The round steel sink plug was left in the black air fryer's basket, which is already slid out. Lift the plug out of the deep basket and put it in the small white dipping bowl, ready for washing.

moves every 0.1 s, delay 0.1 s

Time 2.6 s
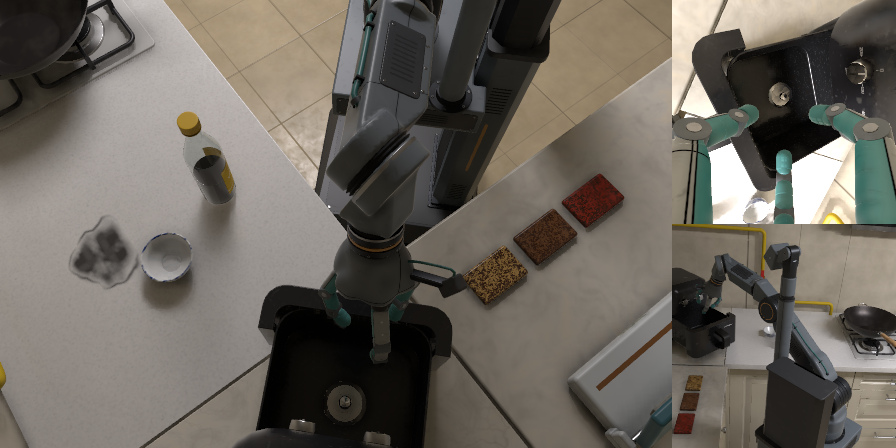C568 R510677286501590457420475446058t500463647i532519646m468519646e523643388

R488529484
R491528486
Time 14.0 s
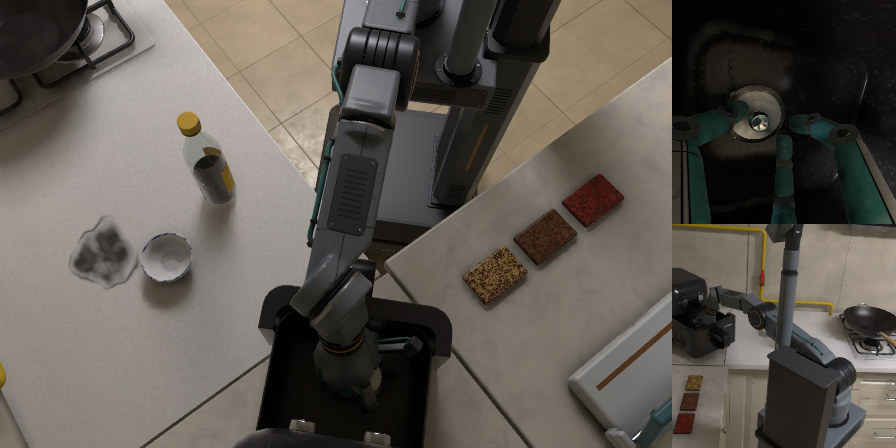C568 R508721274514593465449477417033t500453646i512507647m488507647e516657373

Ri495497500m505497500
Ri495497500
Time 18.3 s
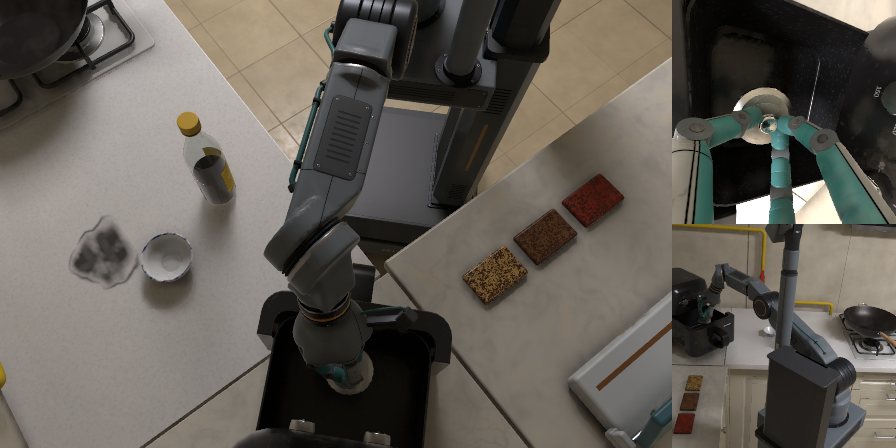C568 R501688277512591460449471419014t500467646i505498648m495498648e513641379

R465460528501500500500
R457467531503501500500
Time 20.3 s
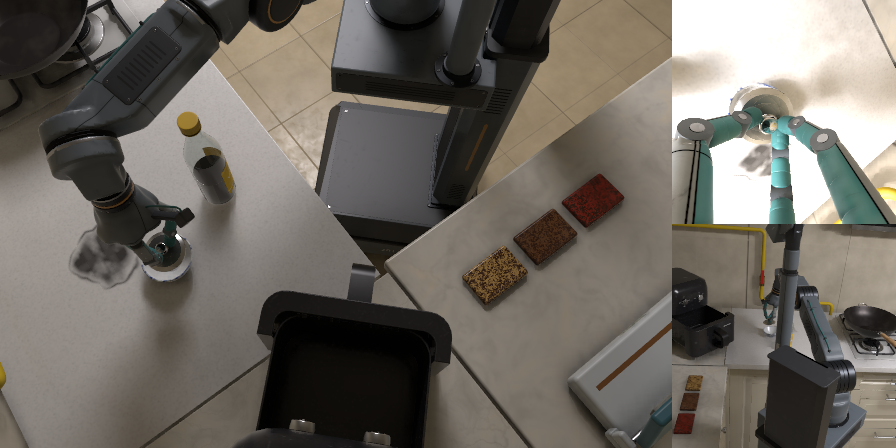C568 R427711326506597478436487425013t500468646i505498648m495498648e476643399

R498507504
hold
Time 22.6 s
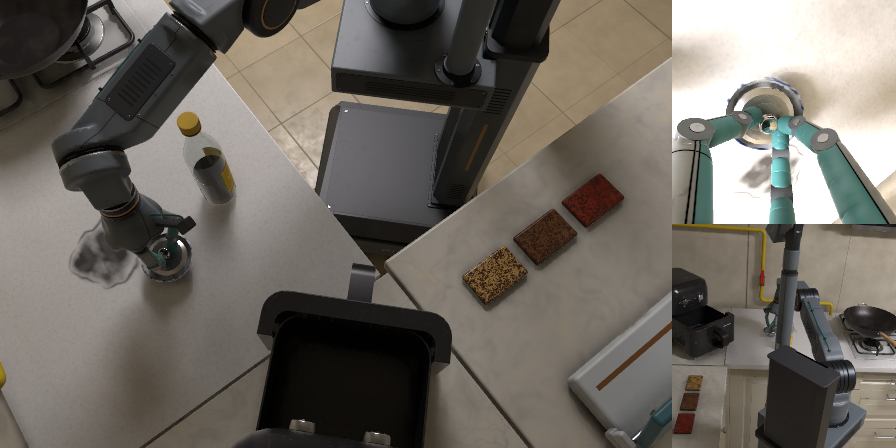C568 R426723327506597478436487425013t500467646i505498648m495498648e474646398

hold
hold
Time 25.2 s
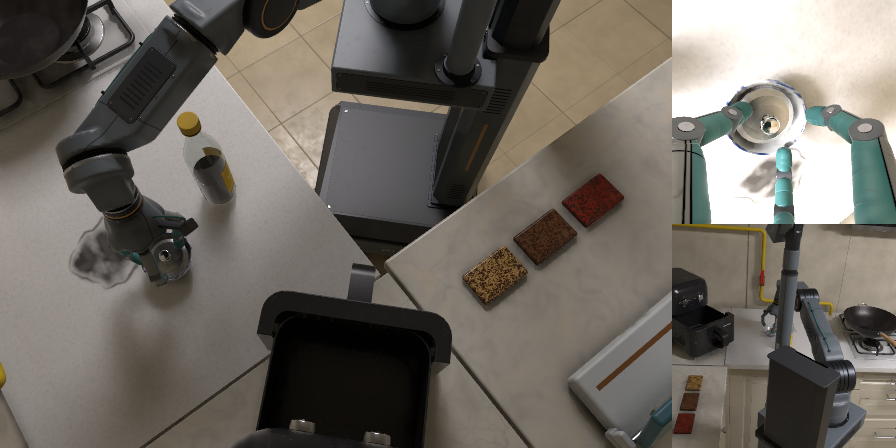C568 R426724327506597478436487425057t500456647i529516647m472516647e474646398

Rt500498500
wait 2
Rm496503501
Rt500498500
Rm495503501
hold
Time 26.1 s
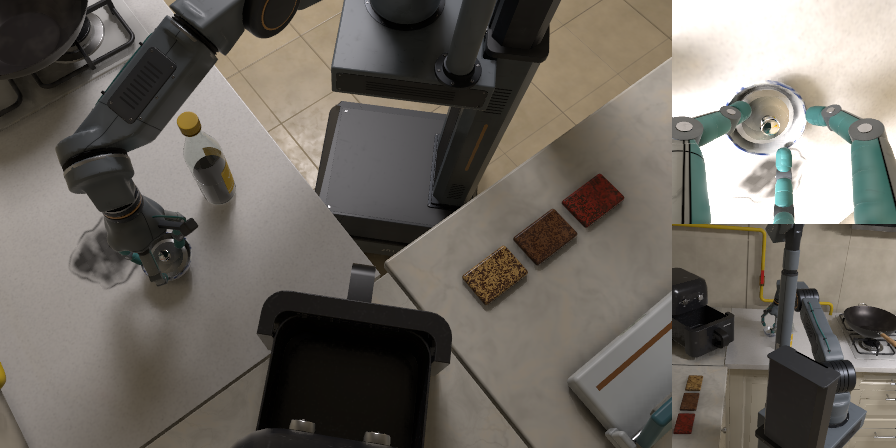C568 R426724327506597478436487425058t500455646i529516647m471517647e474646398

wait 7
Rm497503501
Rt500499501
hold
hold
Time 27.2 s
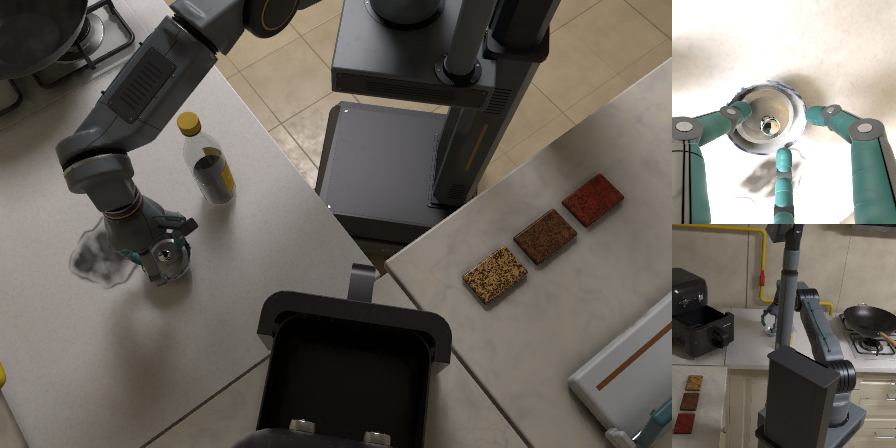C568 R426724327506597478436487425058t500456647i529516647m471517647e474646398

hold
hold
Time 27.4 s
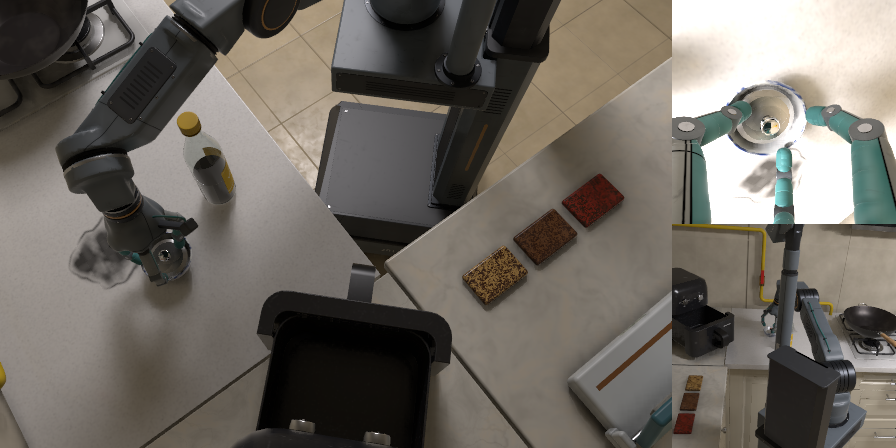C568 R426724327506597478436487425058t500456647i529516647m471517647e474646398

Rt500499500
hold
hold
Rm497502501
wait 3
R501499502t500499499
R502499503
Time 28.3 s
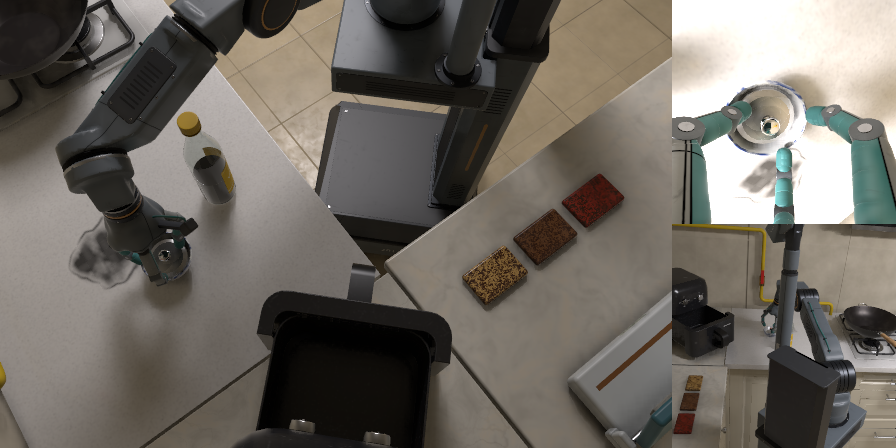C568 R426724327506597478436487425058t500456647i529516647m471517647e474646398

R503498504
R503498504
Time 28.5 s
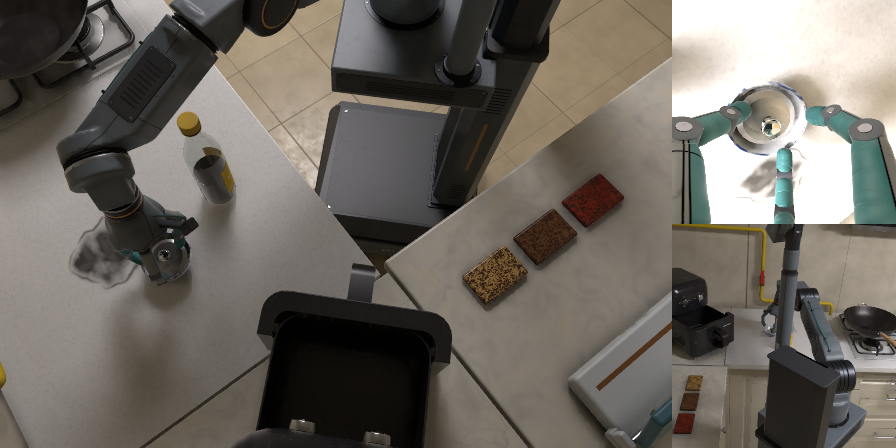C568 R426724327506597478436487425059t500455646i529516647m471518647e475645398

R503497504t500504501m499499500
R503497504t500511501m501498500
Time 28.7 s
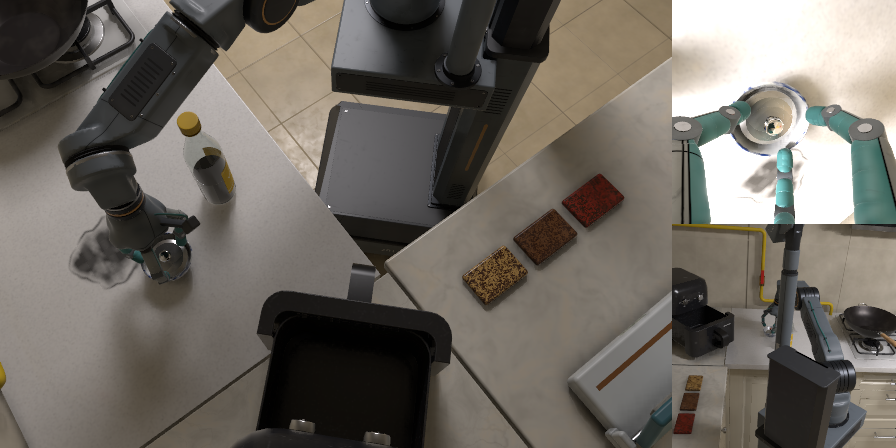C568 R427724328506597478436487425059t500456646i529516647m470518647e475644399

R503497504t500506500i498499499m503498499
R502495503t500506498i490495496m511493496
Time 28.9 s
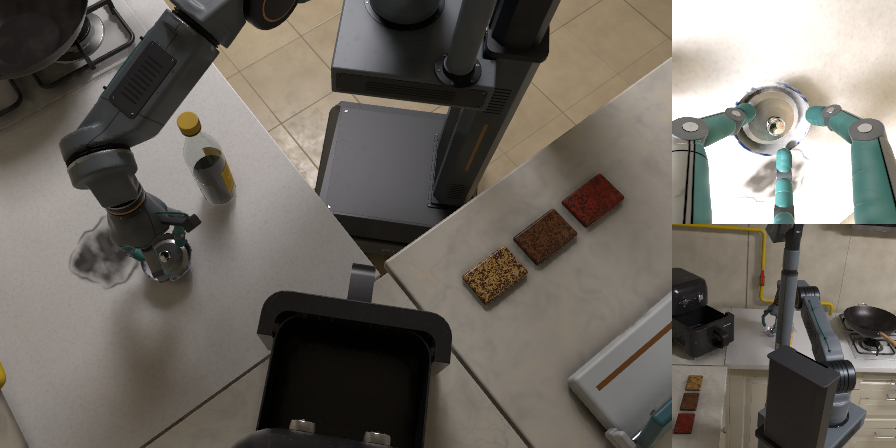C568 R427723328506597478436486425053t500463647i528516647m471517647e475642399

R501490502t500504500i500501500m501500500
R500482502t500506499i495497499m505497498
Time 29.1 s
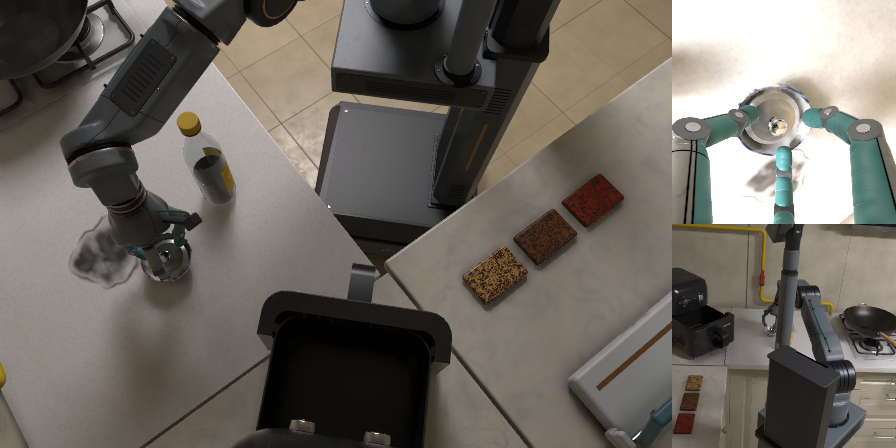C568 R427722329506597478436487425044t500465646i523514645m476514645e475642399

R500472503t500502501i505503502m495503502
R500464504i504502501m496502501
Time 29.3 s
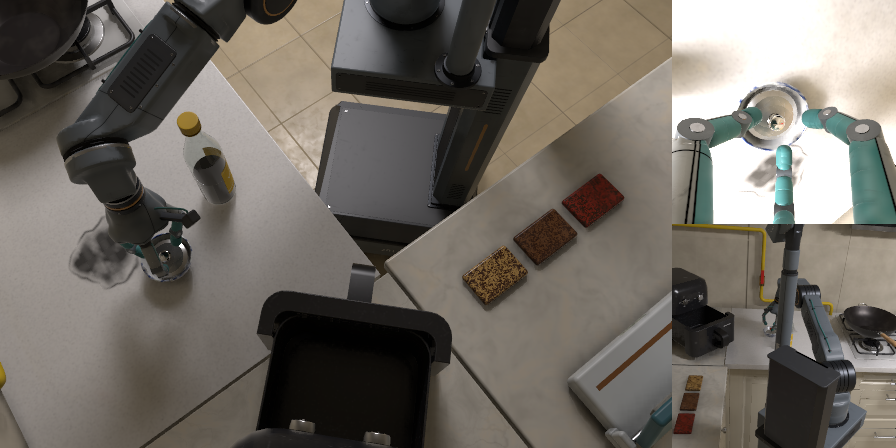C568 R427718329505597478436486425043t500468646i524514646m476514645e476640400

R500459505
R500459505
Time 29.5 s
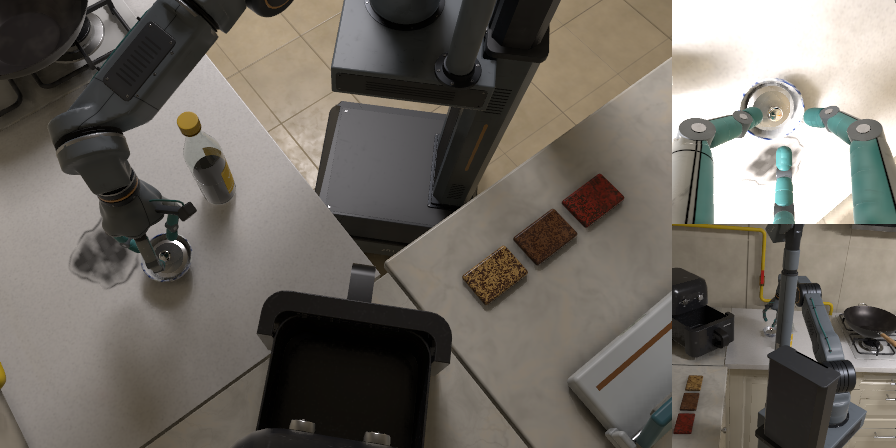C568 R427711330505597478436486425049t500467647i528516646m472516647e476637401

R500463505
R500470504
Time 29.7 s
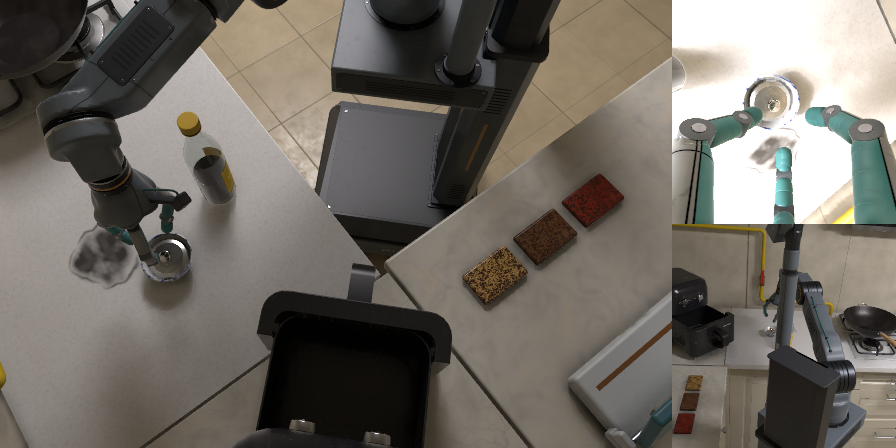C568 R427705330505597478436486425049t500467647i528516646m472516647e477635402

R500476504
R500484503
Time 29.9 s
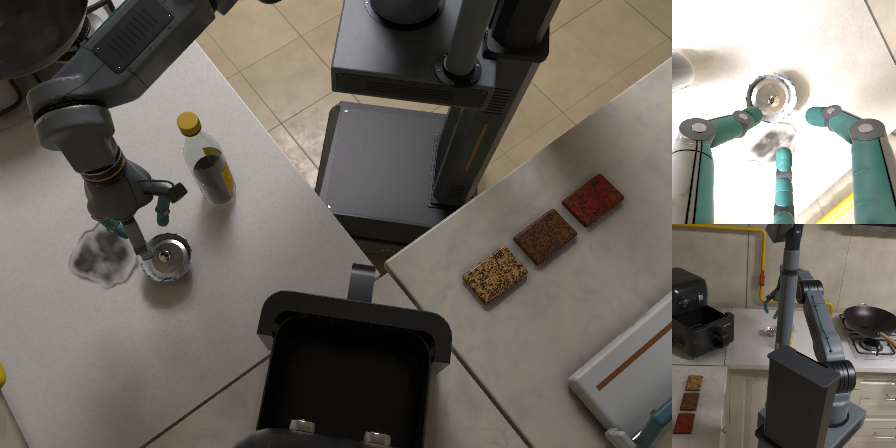C568 R427700331505597478436486425049t500467647i528516646m472516647e477634403

hold
hold
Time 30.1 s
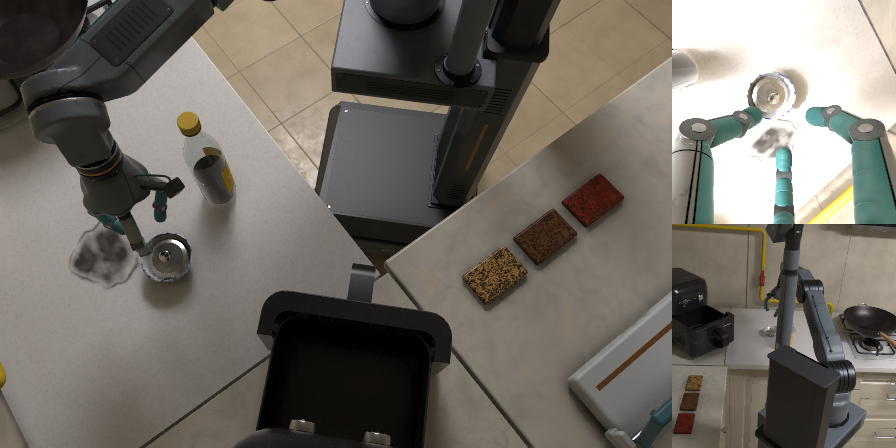C568 R427698331505597478436486425049t500467647i528516646m472516647e477634403

hold
hold
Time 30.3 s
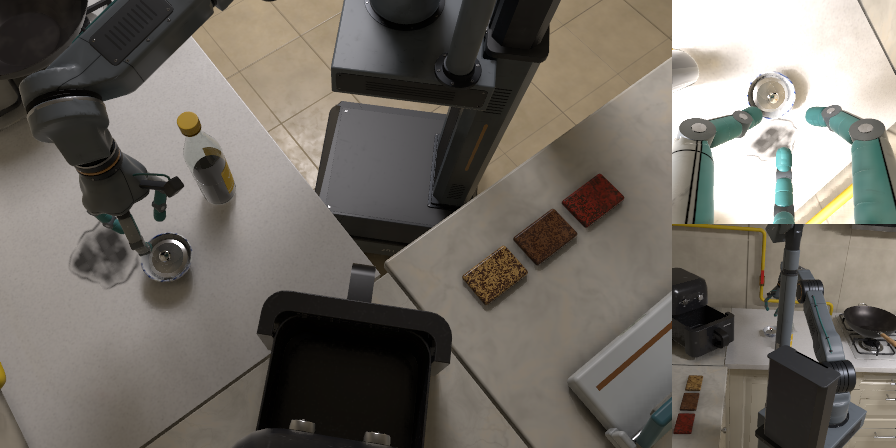C568 R427698331506597478436487425049t500467647i528516646m472516647e477634403

hold
hold
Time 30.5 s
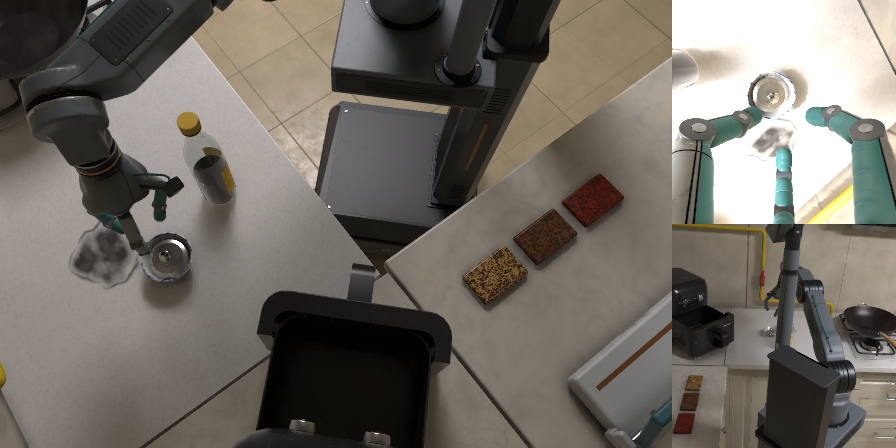C568 R427698331506597478436487425049t500467647i528516646m472516647e477634403

hold
hold
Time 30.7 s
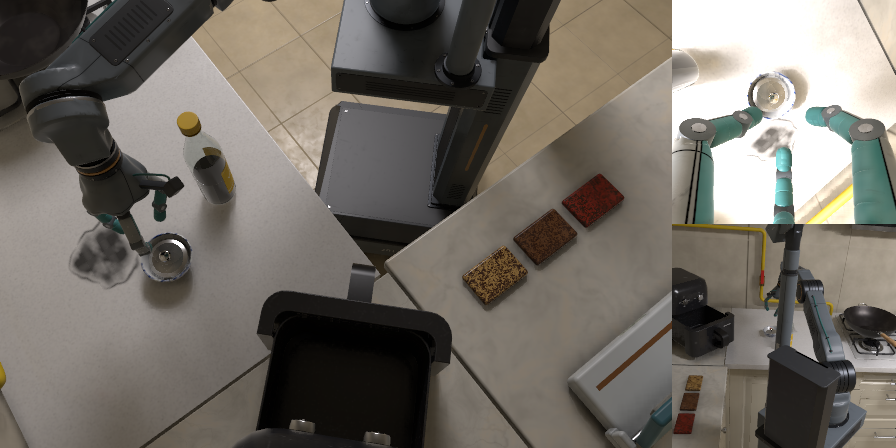C568 R427698331506597478436487425049t500467647i528516646m472516647e477634403

hold
hold
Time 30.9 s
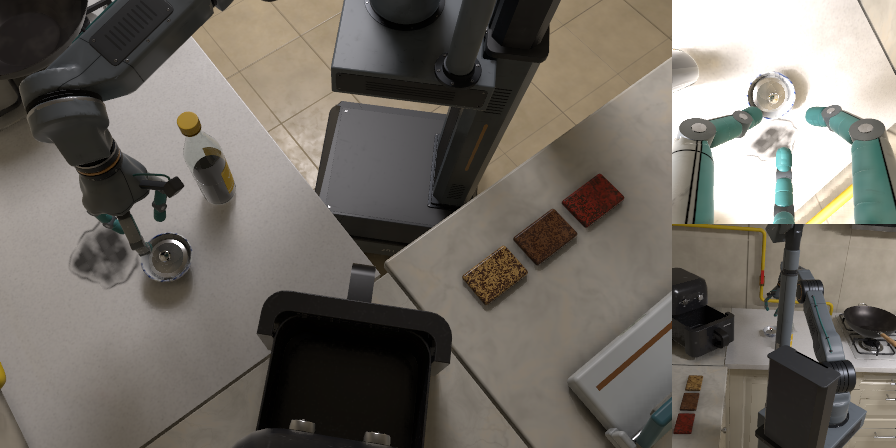C568 R427698331506597478436487425049t500467647i528516646m472516647e477634403

done
